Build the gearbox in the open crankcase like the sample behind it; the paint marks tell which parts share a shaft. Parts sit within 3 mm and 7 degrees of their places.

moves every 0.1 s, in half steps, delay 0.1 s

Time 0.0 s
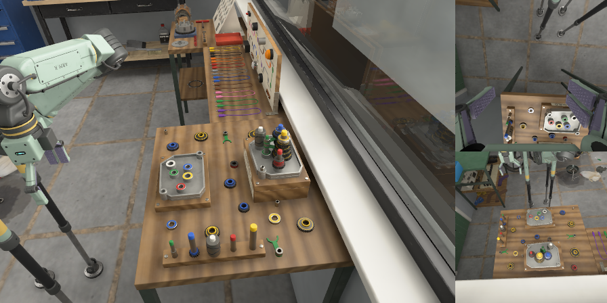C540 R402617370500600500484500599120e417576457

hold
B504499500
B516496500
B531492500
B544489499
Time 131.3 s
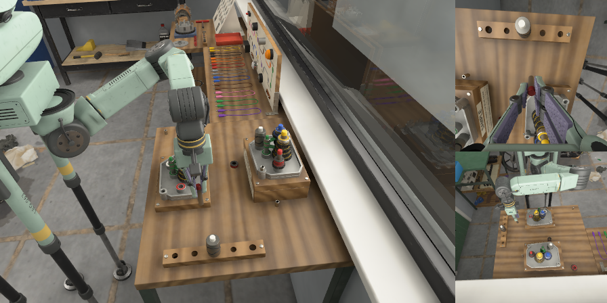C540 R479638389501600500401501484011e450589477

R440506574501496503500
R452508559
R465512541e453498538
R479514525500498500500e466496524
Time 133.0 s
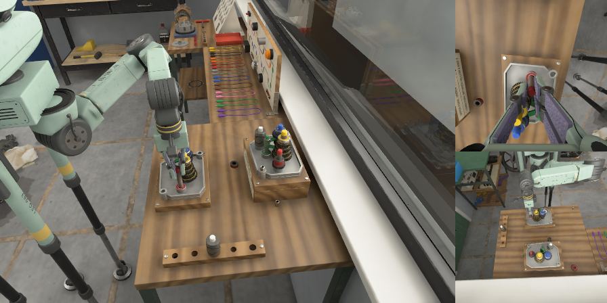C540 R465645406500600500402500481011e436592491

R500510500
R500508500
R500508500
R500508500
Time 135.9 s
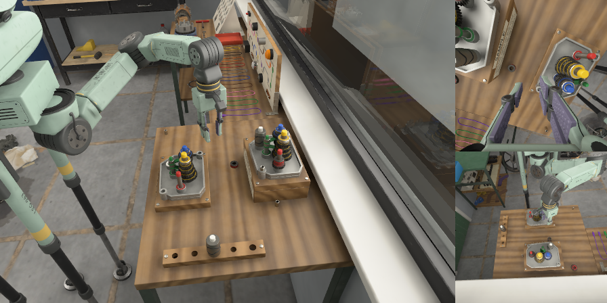C540 R494633439499600499414499449037e428593496

R583522573501474498500
R584522569501474498507
R588520566501474498500
R591520564502474496500
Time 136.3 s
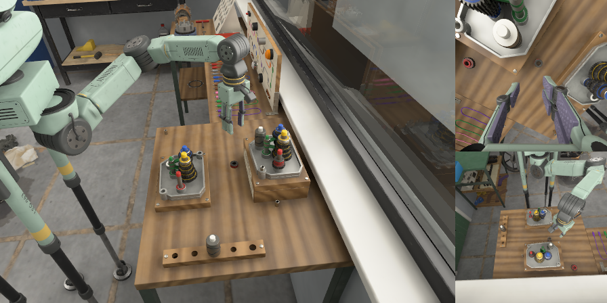C540 R511637454499600499426498433047e434595493

R593522560504474497500
R594524558503474499500
R595530556501474498500
R592538553502474496500
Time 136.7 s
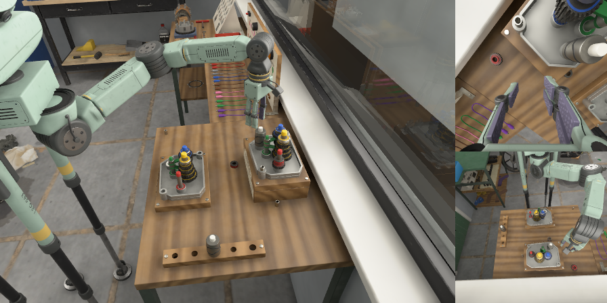C540 R532642467499600499441498420047e447598484

R582548546504476497500
R576560541504476497500
R555564529504482497500
R532562516501488498500
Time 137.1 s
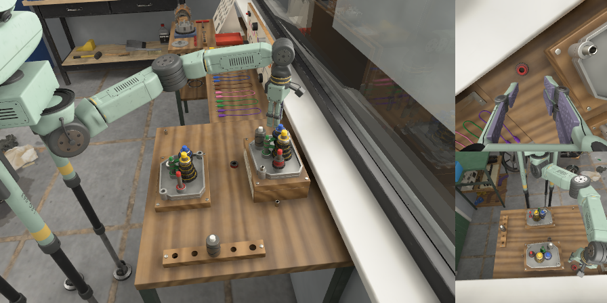C540 R548653477499600499456499410047e460605470

R516546508
R508532502
R504514500
R501506498503500499500
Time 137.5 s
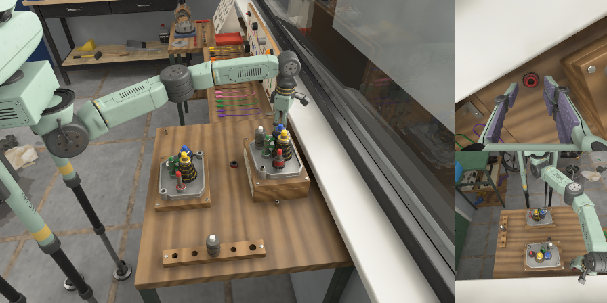C540 R551662478500600499459499409047e462609468

R500500500
hold
R500502500
R501514498
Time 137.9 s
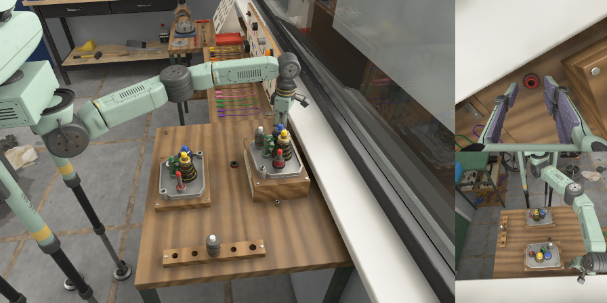C540 R551662478500600500459500409047e462609469

R501524498
R500528500
R500524500
R500516500
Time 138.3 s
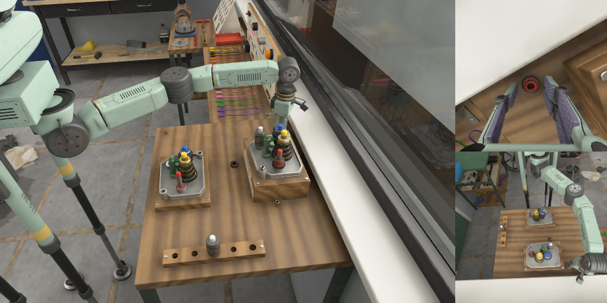C540 R551667478500600500459500409047e461612470

R500508500500500500479
R499504502
hold
R500502500
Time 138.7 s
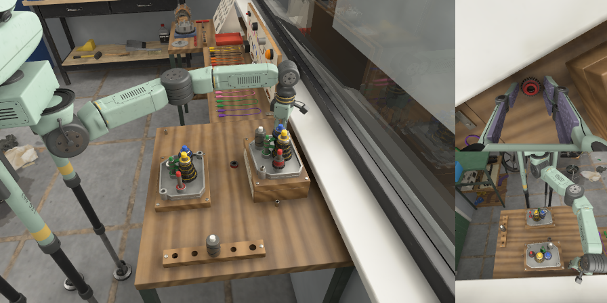C540 R551669478500600500459500409040e461612470

hold
hold
hold
hold
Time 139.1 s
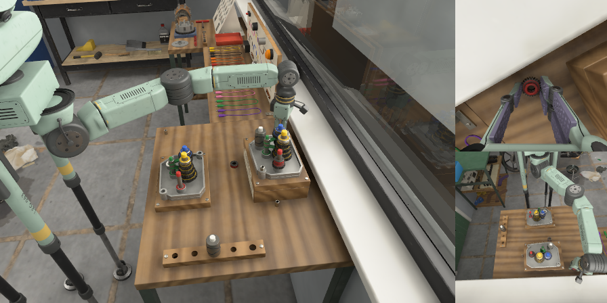C540 R551669478500600500459500409033e461612470

R500480500500500500490
R498456499
R490428493500504500500
R476414486500510500500
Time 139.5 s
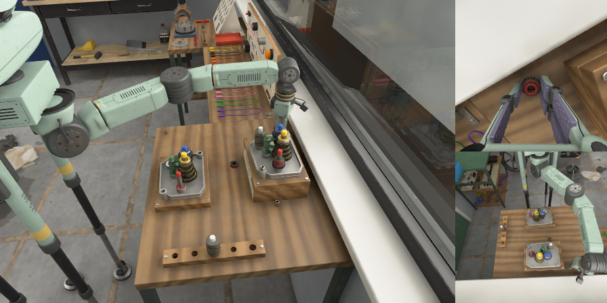C540 R551663478500600500459500409032e461608470

R455416474498518499500
R436430463497524501500
R420446453499526502500
R414460448499526502500
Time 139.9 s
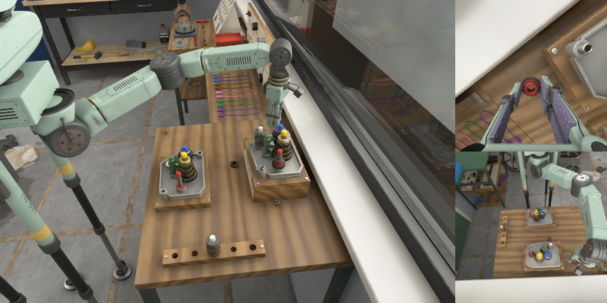C540 R540646472501600500446501416032e449599482

R410472446499526502500
R410476446498526504500
R410480442498526504500
R413480441496526503500e455498529
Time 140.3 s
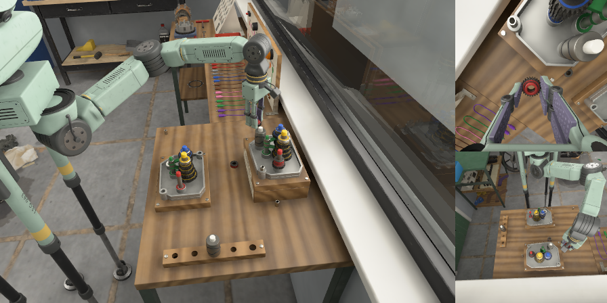C540 R520640460501600501430501428032e435595492

R415480437497528501500
R418482434499528502500
R421480429499526502500
R421480424498526504500
